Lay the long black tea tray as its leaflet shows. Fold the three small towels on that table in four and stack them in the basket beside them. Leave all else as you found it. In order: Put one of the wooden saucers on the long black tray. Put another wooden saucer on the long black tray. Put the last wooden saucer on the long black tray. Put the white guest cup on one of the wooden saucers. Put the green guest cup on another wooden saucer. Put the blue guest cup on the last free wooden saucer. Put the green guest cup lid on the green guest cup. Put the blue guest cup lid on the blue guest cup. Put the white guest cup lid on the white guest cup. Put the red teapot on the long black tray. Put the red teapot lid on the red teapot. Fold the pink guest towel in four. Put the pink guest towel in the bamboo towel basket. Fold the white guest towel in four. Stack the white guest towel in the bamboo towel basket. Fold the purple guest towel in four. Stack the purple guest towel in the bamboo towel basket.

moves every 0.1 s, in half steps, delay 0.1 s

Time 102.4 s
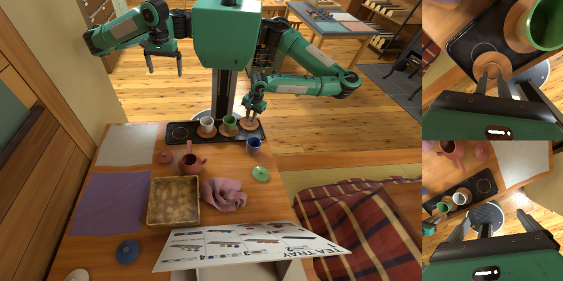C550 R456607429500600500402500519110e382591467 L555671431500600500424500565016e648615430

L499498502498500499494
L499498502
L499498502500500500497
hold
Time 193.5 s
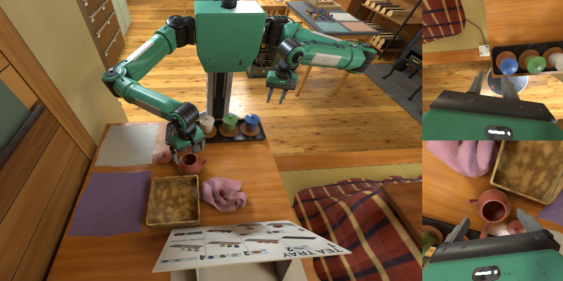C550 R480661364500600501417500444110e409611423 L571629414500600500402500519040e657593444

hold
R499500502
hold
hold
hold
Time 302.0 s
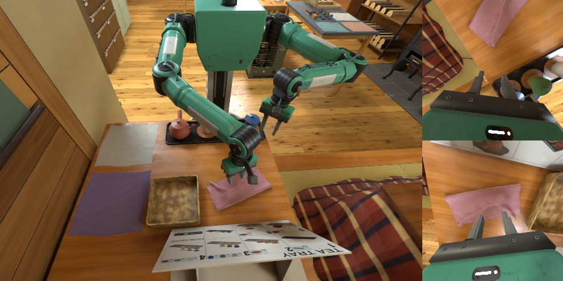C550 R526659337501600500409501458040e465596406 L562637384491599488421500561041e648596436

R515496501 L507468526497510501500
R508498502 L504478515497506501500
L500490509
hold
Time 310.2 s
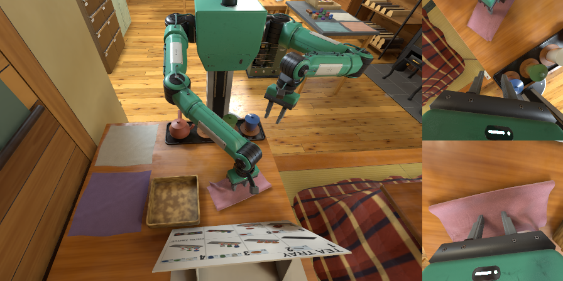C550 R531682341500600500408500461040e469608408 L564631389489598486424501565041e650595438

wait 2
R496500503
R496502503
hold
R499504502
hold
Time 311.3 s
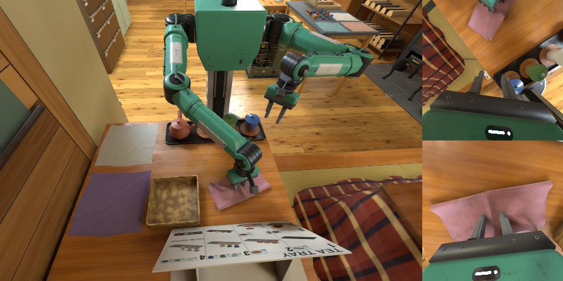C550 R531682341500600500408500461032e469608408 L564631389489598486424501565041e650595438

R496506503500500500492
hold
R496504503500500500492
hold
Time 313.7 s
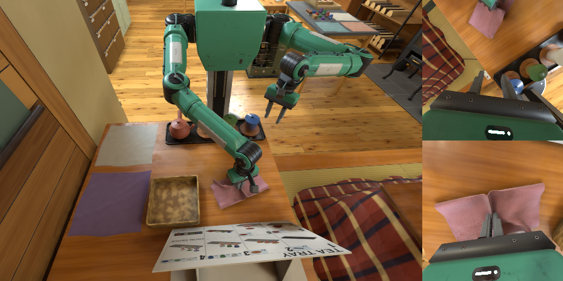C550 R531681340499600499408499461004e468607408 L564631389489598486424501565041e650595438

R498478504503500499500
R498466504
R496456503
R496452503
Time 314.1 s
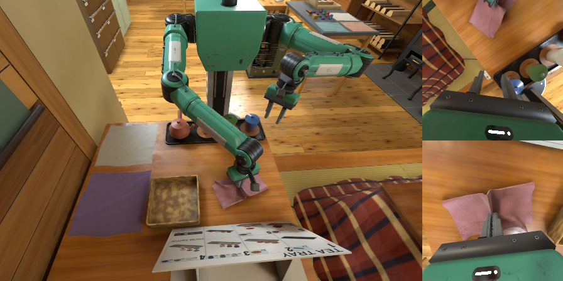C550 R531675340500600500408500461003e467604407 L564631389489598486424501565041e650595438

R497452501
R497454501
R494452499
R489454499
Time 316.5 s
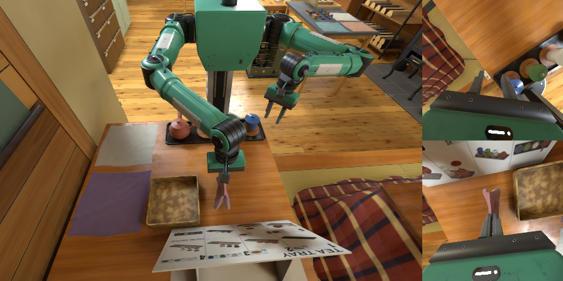C550 R512648329501600493400500493003e454590406 L564631389489598486424501565041e651595438

hold
hold
hold
hold
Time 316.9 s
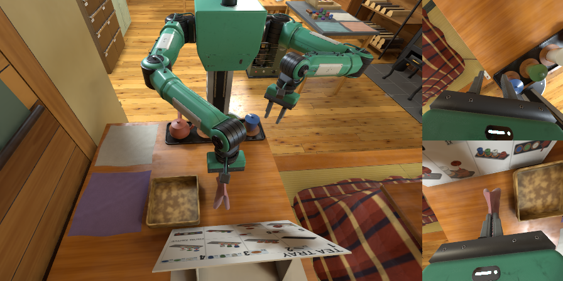C550 R512648329501600493400500493003e454590406 L564631389489598486424501565041e651595438

R490498502501500498500
R478498500
R459496498500500496500
R445496498501500494500
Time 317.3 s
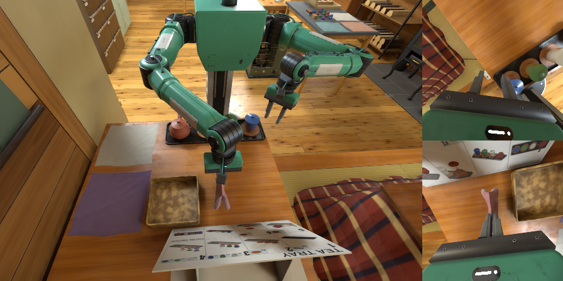C550 R508648328502600494400502492003e450590407 L564631389489598486424501565041e651595438

R437496496502500492500
R436496495499500493500
R434498494499500493500
R434500494501500494500
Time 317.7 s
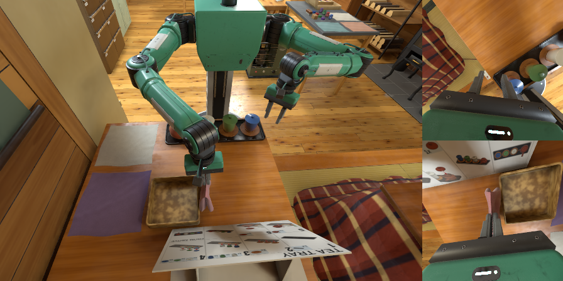C550 R494648327508600494401507492003e439591408 L564631389489598486424501565041e651595438

R442502496502500492500
R450506498500500491500
R461510499500500491500
R471512499500500491500
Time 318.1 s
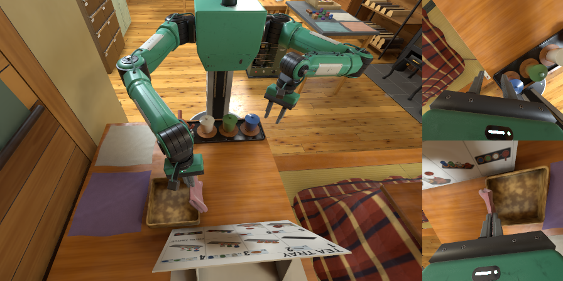C550 R483649326514599495401513492003e431593411 L564631389489598486424501565041e651595438

R478514500503500490500
R479516501503502490500
R479518501501502489500
R479520501501500489500
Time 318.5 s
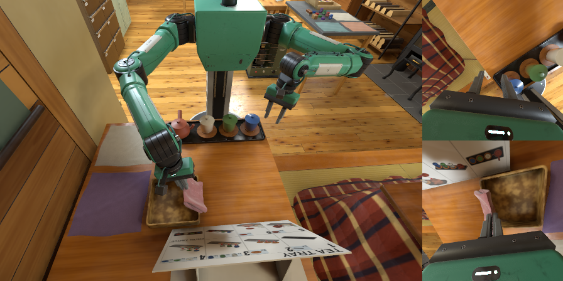C550 R478653325521598496402521493003e427596412 L564631389489598486424501565041e651595438

R481520502502500492500
R481518502501502494500
R482516500501502494500
R482516500501500494500
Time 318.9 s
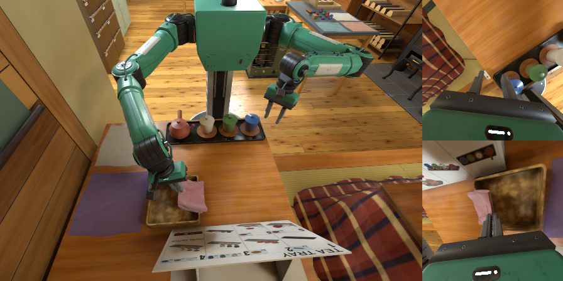C550 R474658325526596497404526494003e425600413 L564631389489598486424501565041e651595438

R482516500498500495500
R481516502498502495500
R481516502500502496500
R481516502500500496500
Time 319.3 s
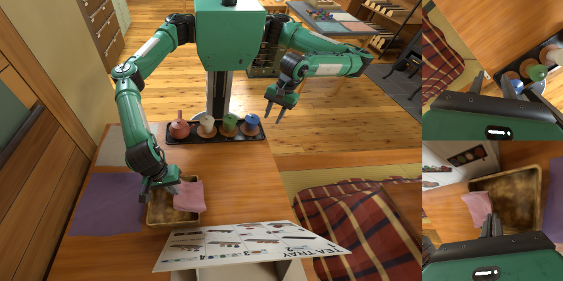C550 R469662325530595496405530494003e423603414 L564631389489598486424501565041e651595438

R484516501500500496500
R484516501501500494500
R484516501
R482514500500502496500
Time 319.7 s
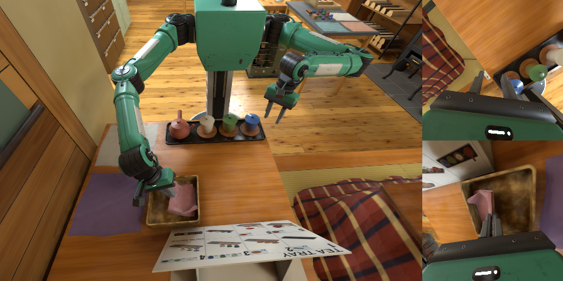C550 R466666324533594497406533494003e422605415 L564631389489598486424501565041e651595438

R484514501
R486514502
R487514503
R486514502502500501500
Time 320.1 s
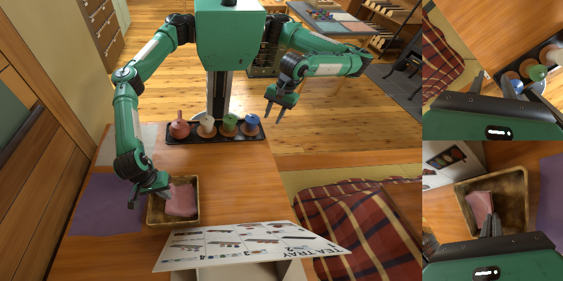C550 R462670324535594497406535495003e421607416 L564631389489598486424501565041e651595438

R486516502
R488514501
R492512503500500500500e517528497
R491510505e521546499
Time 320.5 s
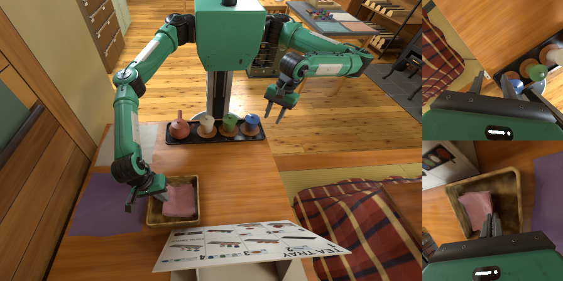C550 R460673324534594498406534495003e423610416 L564631389489598486424501565041e651595438

R491510505e516530499
R494504504e509502495
R498498504500502500500
hold
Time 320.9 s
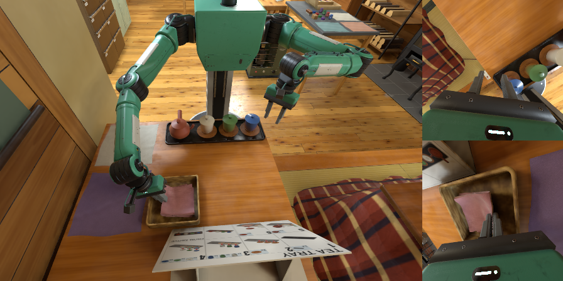C550 R458675324534594498406534495003e423613416 L564631389489598486424501565041e651594438

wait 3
R501498503
R503498504
hold
hold
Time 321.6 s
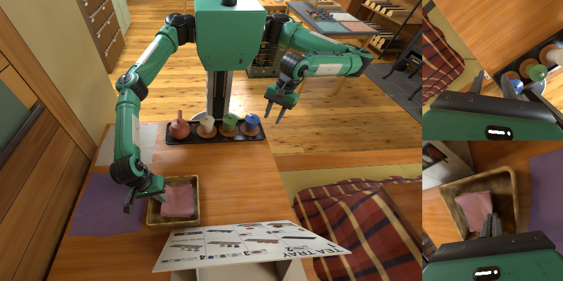C550 R458675324534594498406534496003e423613417 L564631389489598486424501565041e651595438

hold
R499500502
R499504502500502500500
R499504502500504500500
R498504504500504500514
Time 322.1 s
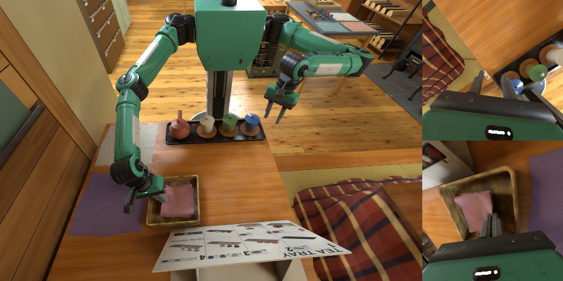C550 R458676324534594498406534497003e423614417 L564631389489598486424501565041e651595438

R498500504500502500508
R501498503
hold
R501498503500502500511
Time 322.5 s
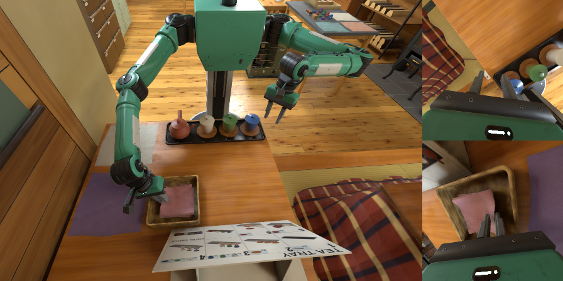C550 R458676324534594497406534498011e423614417 L564631389489598486424501565041e651595438

hold
R501498503500500500500
hold
R501496503
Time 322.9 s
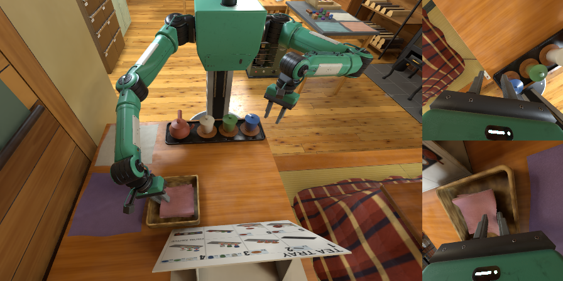C550 R458676324534594497406534498022e423614417 L564631389489598486424501565041e651595438

hold
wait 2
R498494504
R498490504499500502500
R496484503500502504500
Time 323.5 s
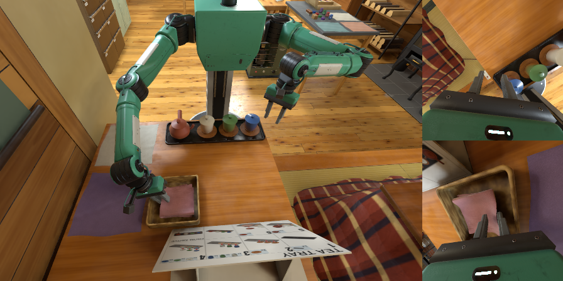C550 R458676324534594497406534498022e422614417 L564631389489598486424501565041e651595438

R496478503499504506500
R496474503499504506500
R496472503499502506500
R498474504501502507500
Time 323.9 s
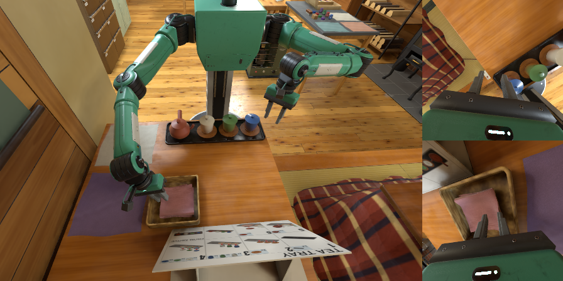C550 R457671324530595496405530501022e421611417 L564631389489598486424501565041e651595438

R503474504501502507503
R507470504501506507500
R511466505501512512507
R517460506501516516500
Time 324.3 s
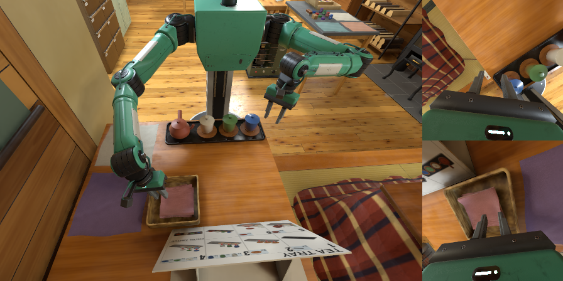C550 R458666324524597496403524504029e420607416 L564631389489598486424501565041e651595438

R522456506502520519506
R526450506502522519500
R528450507502520519503
R528454507503518517500
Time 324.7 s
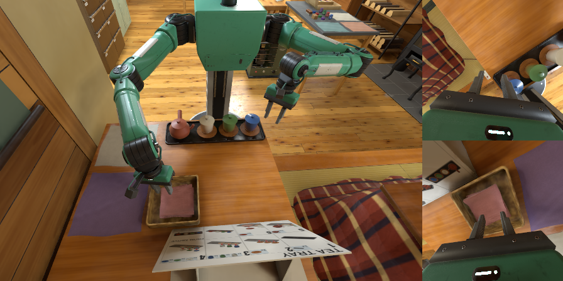C550 R463656325510599494402511519038e423601414 L564631389489598486424501565041e651595438

R523460507502516514500
R515472505501512512500
R508482506501508507500
hold
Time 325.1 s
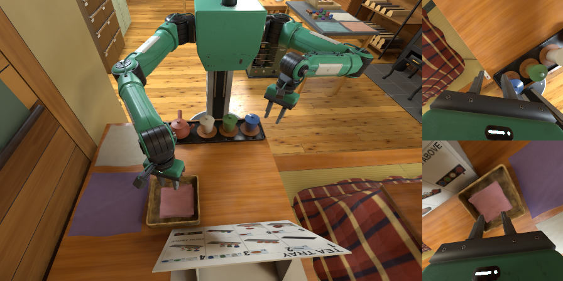C550 R467649326499600495405501530038e427597412 L564631389489598486424501565041e650595438

R501496503
hold
hold
R505494504501504498500 L501498498500504500500
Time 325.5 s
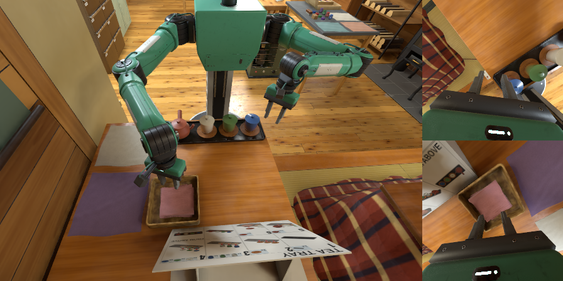C550 R467649326499600495405500531038e427597412 L564631389489598486424501565041e650595438

R511492510503510499500 L498498495500508500500
R518488518504518497500 L497500487501514498500
R524486523504524495500 L498500481499518497500
R526484524505528494500 L499498479499522497500
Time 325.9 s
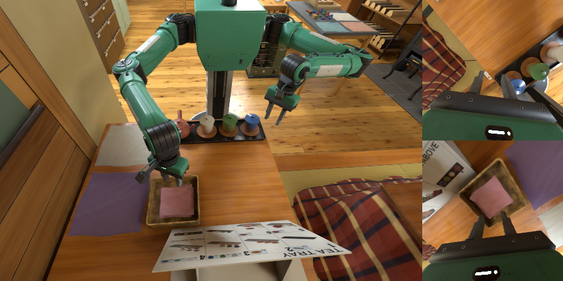C550 R471647329500600497409502542038e427596412 L564631386489599488431501572041e649595437

R530482526508528493500 L499498479499524497500
R530482526508530493500 L498500477502524496500
R532482527507530495500 L498500477502524496500
R530482526507530495500 L498498477499524497500
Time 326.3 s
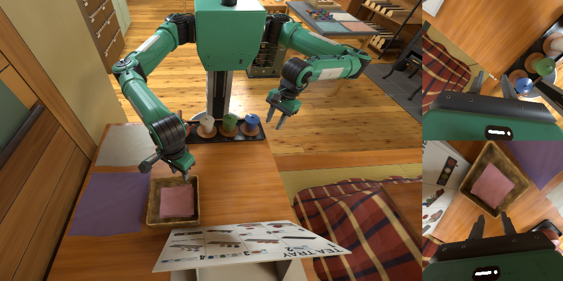C550 R477643334505600502421503562038e427596412 L564631381489599491446502584041e646594435

R532482527505530494500 L500498478499524497500
R530482526505530494500 L500500478499522497500
R530482526508530493500 L498500477499524497500
R530484526508530493500 L498500477499524497500
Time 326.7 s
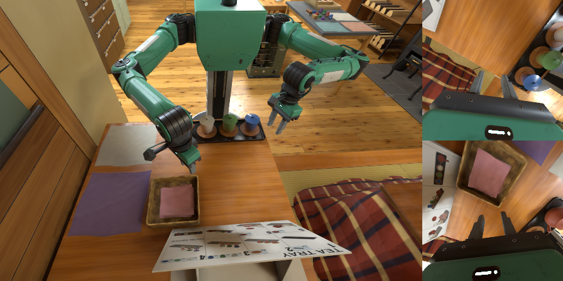C550 R484640339511599505438503578038e426596413 L563631375490599492462503592041e643594433

R530484526507530495500 L498498477499522497500
R530484526505530494500 L497498479500524496500
R531484524506530492500 L497498479500524496500
R532488525506530492500 L498500477501524498500
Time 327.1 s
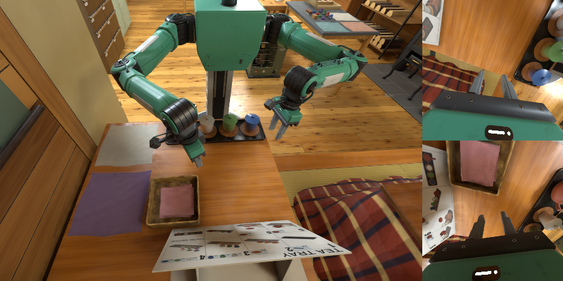C550 R490636344517598506458501591038e425597413 L563631370491599494479504598041e639594430

R535490524505528494500 L500500478501524498500
R538492523502528492500 L500498478499522497500
R541492525500530491500 L498498477499522497500e476492486
R541494525500530491500 L498498477499524497500e476488486
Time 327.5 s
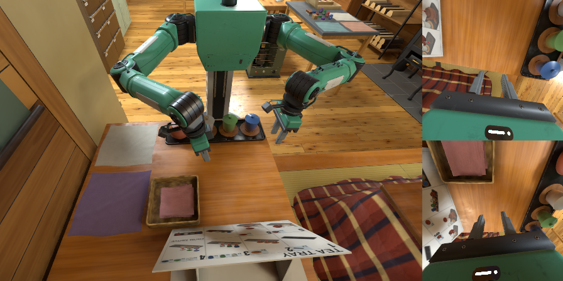C550 R499635349524597504479501598038e424599414 L563632364492600497497503600041e635593427

R544496524498530490500 L498498477499524497500
R544498524498530490500 L500500478499524497500
R541498525498530490500 L500498478499524497500
R541498525500530491500 L500498478500524496500
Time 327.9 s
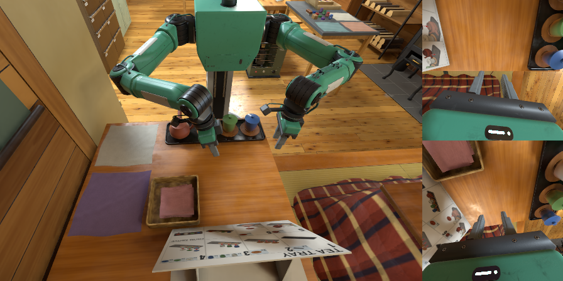C550 R508635354531595496502503600038e422602415 L563632359494600498516503599041e630591425

R542498523500530491500 L498498477500524496500
R543500521498530490500 L499500475499522497500
R542500523498530490500 L500500478499522497500
R541498525497530492500 L500498478499524497500
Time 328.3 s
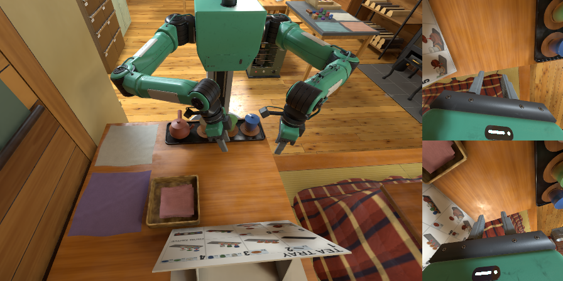C550 R517635358536593488526503597038e423604415 L562632353496600499533502594041e625591423

R542498523497530492500 L498498477501524498500
R542498523500530491500 L500498478501524498500
R540498522500530491500 L500500478499524497500
R537498520497526492500 L500500478499520497500
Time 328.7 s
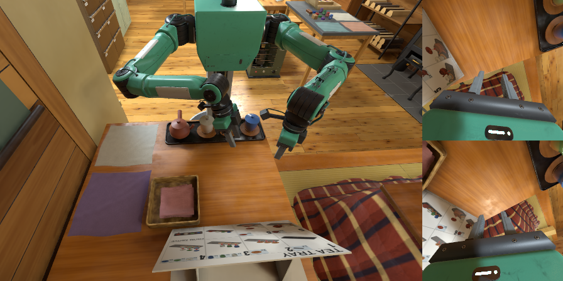C550 R526635363538590478547501588038e425605414 L562632347498600500550501587041e619590421

R531498518499522493500 L500498482499516497500
R522498513500516496500 L501498489499512497500
R513498509499510497500 L500498496499508497500
R506498505 L498498499
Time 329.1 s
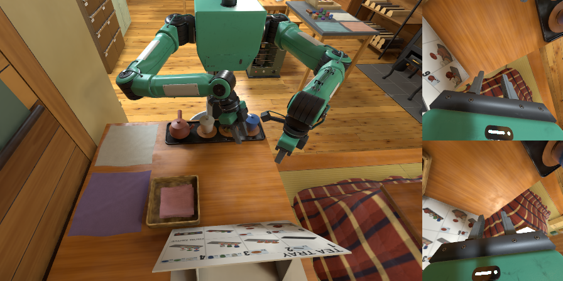C550 R532634366538588473558500581038e427606413 L562632344500600500558500581041e616589419

hold
hold
hold
B500500498
B500500490
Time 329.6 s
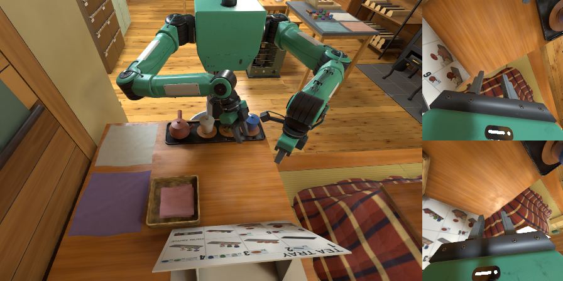C550 R532634366538588473558500581038e427606414 L562632344500600500558500581041e615589419

B500500480
B500500470
B500500460
B500500451
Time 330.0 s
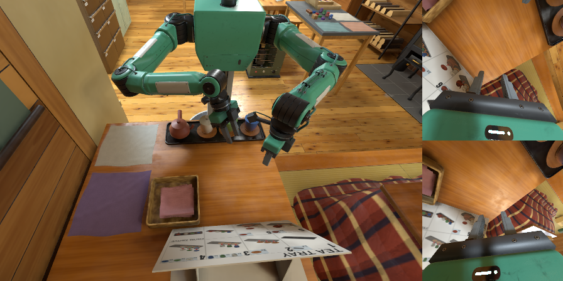C550 R517635366535588470565500576038e417606422 L546632341500600500565500576041e605589411

B500500443
B500500436
B499500430
B499500425
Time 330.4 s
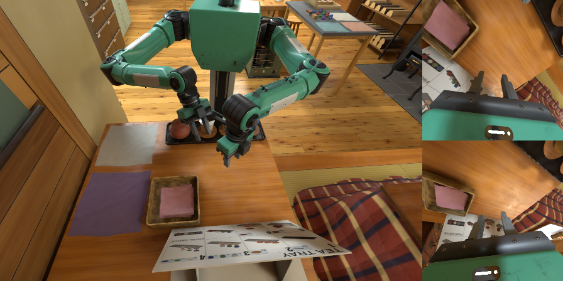C550 R487635370529588463578500562038e399606444 L510632340500600500578500562041e582589398

B500500421
R501498503 B500500421
B500500421
B500500422
